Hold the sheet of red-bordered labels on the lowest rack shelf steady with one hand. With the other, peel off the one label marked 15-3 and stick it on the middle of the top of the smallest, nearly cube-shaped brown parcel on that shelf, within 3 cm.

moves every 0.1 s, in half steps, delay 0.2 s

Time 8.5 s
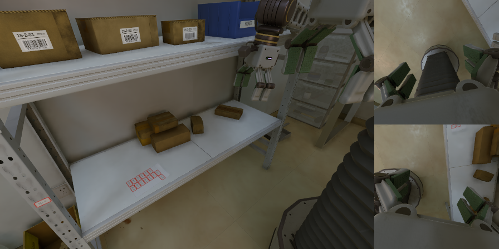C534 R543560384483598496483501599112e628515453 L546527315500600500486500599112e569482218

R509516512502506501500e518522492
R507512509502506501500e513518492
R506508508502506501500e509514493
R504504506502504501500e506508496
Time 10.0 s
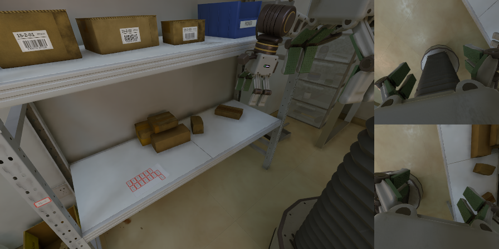C534 R545565388482598499490499600112e634521450 L546527315500600500486500599112e569482218

hold
R501500498 L503500499
R501506498e496510501 L503508499e499512502
R503516499e496520501 L503516499e499522502
R503526499e498530499 L503526499e499532502
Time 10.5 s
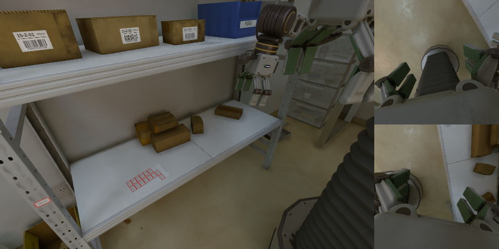C534 R545565388482598499490499600112e634522450 L546528315500600500486500599112e569483218

R502532501e498536499 L501532498e499536502
R502540501e498540499 L501540498e500542500
R503548499e498542499 L503548499e500546500
R501542498e498542499 L503542499e500544500
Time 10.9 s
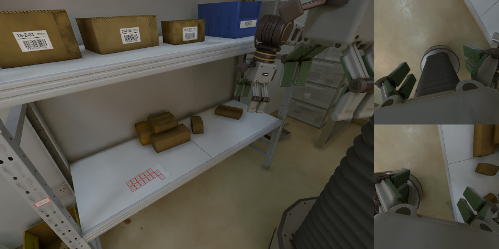C534 R545573388482598499490499600112e634529450 L546536315500600500486500599112e569490218

R503536499e496540499 L503536497e500540500
R503532499e496540501 L503534499e500540500
R503538499e497542501 L503540499e499544502
R503538499e496544501 L501540498e499544502
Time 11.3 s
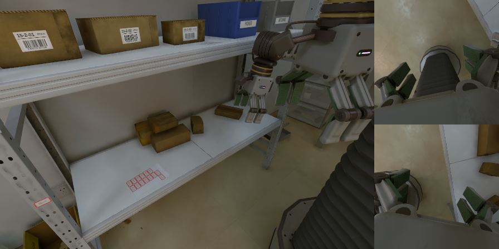C534 R545583388482598499490499600112e634538450 L546545315500600500486500599112e569499218

R503542499e496546499 L501542498e499544502
R501540498e496544499 L503540499e499544502
R501536498e496542499 L503538499e499542502
R502534501e497540501 L503534499e499540502
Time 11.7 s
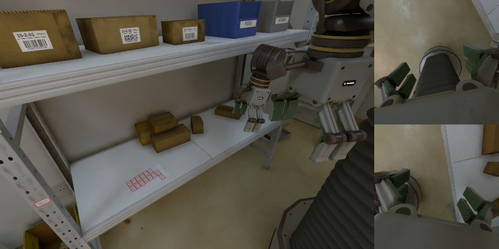C534 R545592388482598499490499600112e634547449 L546555315500600500486500599112e569509218

R503538499e497542501 L503538499e499544502
R503542499e498544499 L503542499e499546502
R501540498e498542499 L501540498e499542502
R503536499e498540499 L501538498e500540500
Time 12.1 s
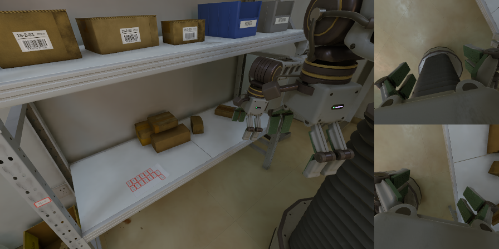C534 R545601388482598499490499600112e634556450 L546563315500600500486500599112e569518218

R502534501e497538501 L503534499e499538502
R502536501e497540501 L503538499e499542502
R503540499e496542499 L503540499e499544502
R501536498e496542499 L501538498e499542502
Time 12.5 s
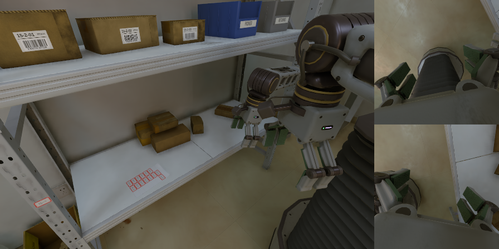C534 R545610388482598499490499600112e634565450 L546572315500600500486500599112e569526218

R501534498e496540499 L501534498e499538502
R503534499e497538501 L503534499e499538502
R503536499e497540501 L503536499e499542502
R502538501e498542499 L503538499e499542502
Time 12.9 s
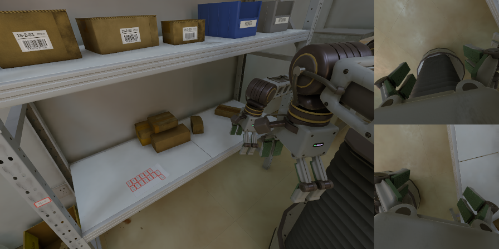C534 R545618388482598499490499600112e634574450 L546581315500600500486500599112e569535218

R500536500e498542499 L501536498e499540502
R503536499e498540499 L503536499e499540502
R503532499e496538501 L503532499e499538502
R503526499e495538502 L503528499e499536502
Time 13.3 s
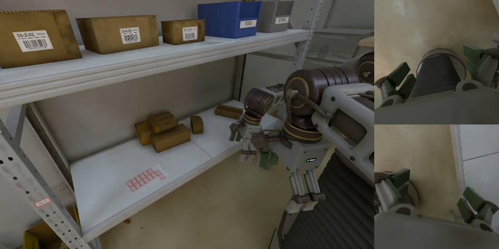C534 R545627388482598499490499600112e634582449 L546589315500600500486500599112e569544218

R500516500e496530501 L501518498e499526502
R501506498e496516499 L501506498e499514502
Re497502501
hold
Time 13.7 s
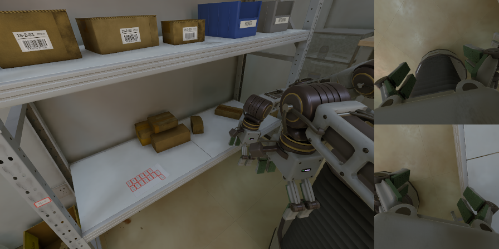C534 R545631388482598499490499600112e634588450 L546594315500600500486500599112e569549218

R502500501 L503500499
hold
hold
E508506
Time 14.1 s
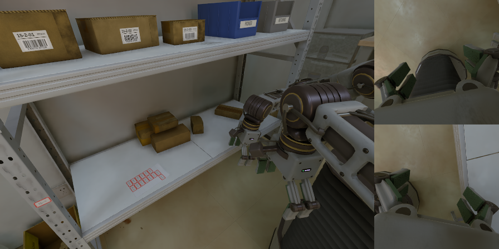C534 R545632388482598499490499600112e634588450 L546594315500600500486500599112e569549218

E531523
E564547
E596570
E615583
E616584
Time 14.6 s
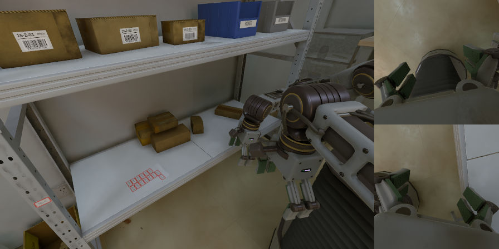C534 R545632388482598499490499600112e634588450 L546594315500600500486500599112e569549218

E599571
E565547
hold
hold
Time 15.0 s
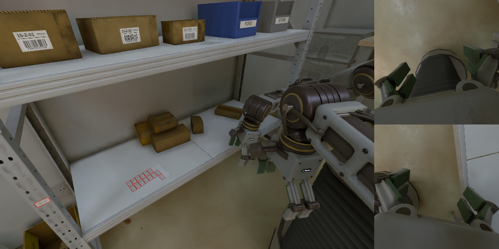C534 R545632388482598499490499600112e634588450 L546594315500600500486500599112e569549218

hold
hold
hold
hold
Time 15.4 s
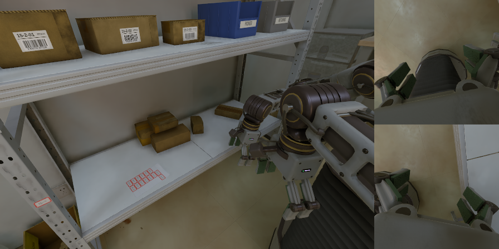C534 R545632388482598499490499600112e634588450 L546594315500600500486500599112e569549218

R492496498 L492502502502502503500
R479496496499502503494 L482508508502506508486
R462498494499502505500 L463518517504510514500
R447498492501502509489 L444524523504514519472
R436496489501502509500 L428534531505520525500
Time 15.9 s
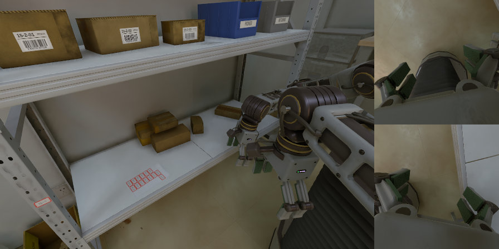C534 R541632387481598499491499600106e630589449 L542596317495600501490498599105e568550219

R431496489499502510494 L419538536507522528481
R428496489500502512500 L416538535508524530500e495508519
R423496487500504512494 L416538535509524532481
R417494486498504513500 L416538538509524532500
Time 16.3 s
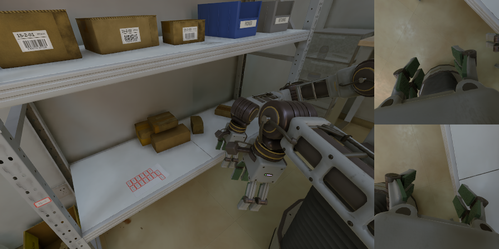C534 R526632385474597500493499600094e619592446 L525604324477597507506494600070e567552224

R411494487499502514493 L416538538509524532481
R406496486499502514500 L416538538509524532500
R402496483499504514492 L415538536509522532480e500526523
R400496484500504516500 L416540538508522533500e500524528
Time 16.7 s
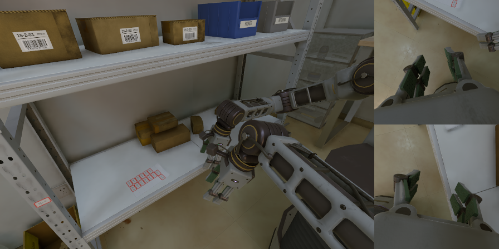C534 R506632382466594500495499600081e607598438 L506613332459589518525492596043e567557228

R400494484500504516493 L416538538508524533480e501528530
R402496483499504514500 L417540537509524532500e502534531
R399496482498502517493 L416536535509524532481e502534538
R400496484498502517500 L427532534507522528500e504532542
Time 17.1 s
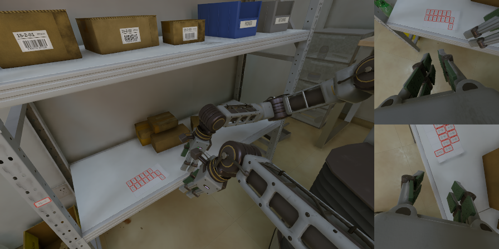C534 R485631379457590501499499600066e595601427 L487622340445578531543495590014e567562235

R401494486500504516493 L438526529507518524500e505532541
R400494484500504516500 L457518521506512518500e504524535
R402494483500504516493 L474510511503508512500e502514524
R402494483500504516500 L489502504502504508500
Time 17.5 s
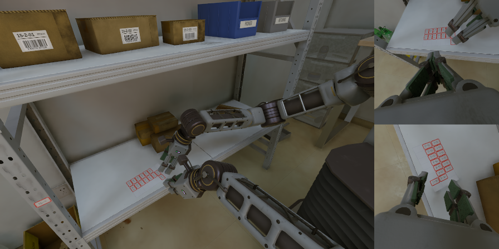C534 R463631376448586501501499600051e583601416 L474629346438567541555499584000e567567243

R402494483499504514493 L497498499
R403494485499502514500
R404494487500502516494
R416496487499504514500
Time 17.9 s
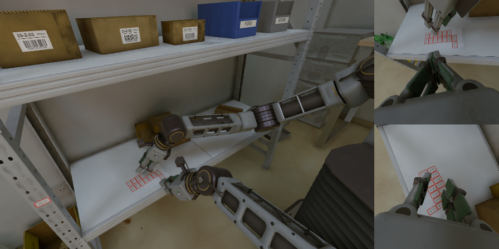C534 R441631373440580502504500600037e571597403 L472630347436564543556500583000e567568244

R433496488500504512500
R454494492501502509500
R471496494500500507500
hold
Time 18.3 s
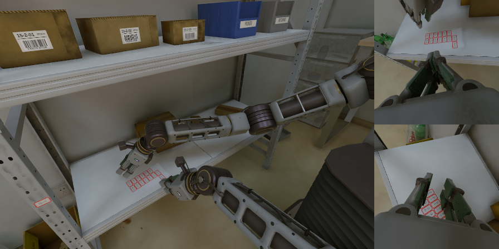C534 R426631371435576504506500600030e562590392 L472630347436564543556500583000e567568244

hold
hold
R502496499
hold
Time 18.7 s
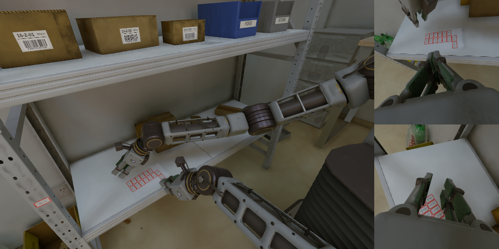C534 R424631370433574503506500600030e562590391 L472630347436564543556500583000e567568244

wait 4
L504494500
hold
L503494498
hold
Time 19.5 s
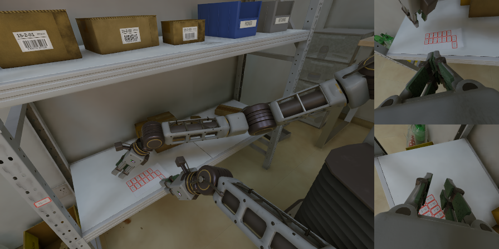C534 R424631370433574503506500600030e561590391 L472629347436564543556500583000e567568244

hold
R502502499500496500500
R501510497500492500507
R502520496500486500500
R503526494500482500515
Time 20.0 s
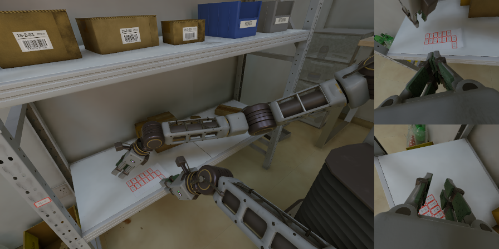C534 R424632370433574502504500600030e562590391 L472629347436564543556500583000e567568243

R502532496500480500500
R500530493500478500500
R501526495500482500500
R501522495500486500500
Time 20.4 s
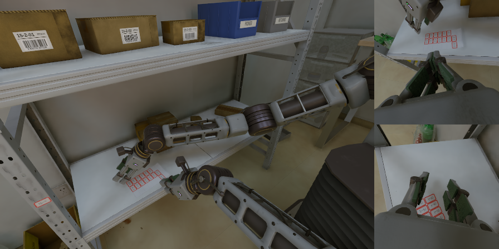C534 R424639369434575493490500600046e562590391 L472629347436564543556500583000e567568243

R505518497500490500500
R503512498
R503510498
R503506498
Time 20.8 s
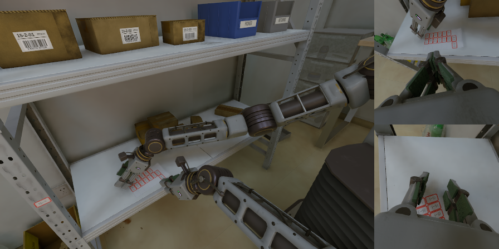C534 R424644369435574487481500598046e561590390 L472629347436564543556500583000e567568243

R503506498
hold
hold
R511506498
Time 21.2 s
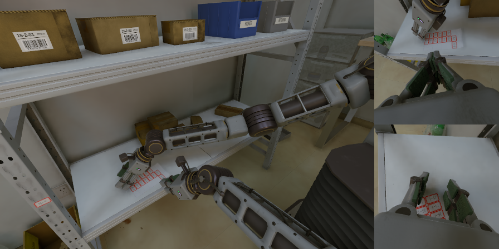C534 R424645368434574486481501598046e561590389 L472629347436564543556500583000e567568243

R517504497
R523504496502498499500
R526504497502496499500
R526504494502492499500
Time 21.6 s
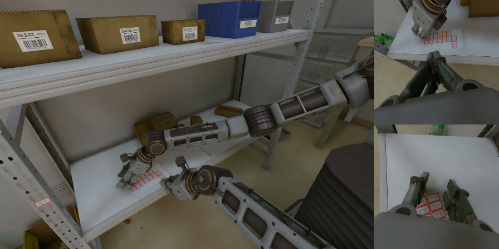C534 R426645368434574486480501598045e563593391 L472629347436564543556500583000e567568243

R529504490501488497500
R530504487501488497500
R528504488501488497500
R528504488501488497500
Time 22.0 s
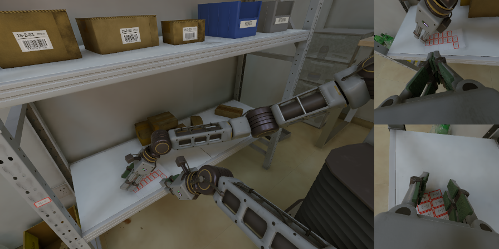C534 R430645366435574482474501597046e567596396 L472629347436564543556500583000e567568243

R529504490501488497500
R529504490502486499500
R529504490502486499500e510504517
R527506491501488497500
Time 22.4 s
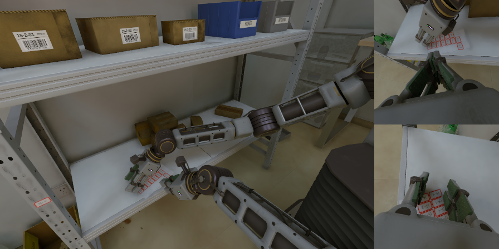C534 R435645364436573476465500594046e571599399 L472629347436564543556500583000e567568243

R522504494501492497500
R516496495
R512488500501496497496
R514478504502494499500
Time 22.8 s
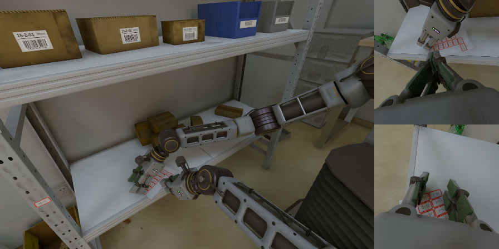C534 R439645363438574473460500592046e573600403 L472629347436564543556500583000e567568244

R523474507502488499486
R539480512502480496500
R552484518502474496487 L502496499
R561486520502468496500
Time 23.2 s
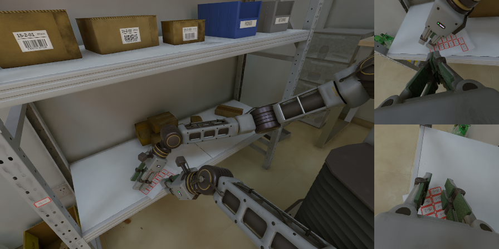C534 R444641364442575469452500588031e575599408 L472629347436564543556500583000e567568243

R564486523504466495487
R567486523503466494500
R566486522503466494488
R556486520501470495500
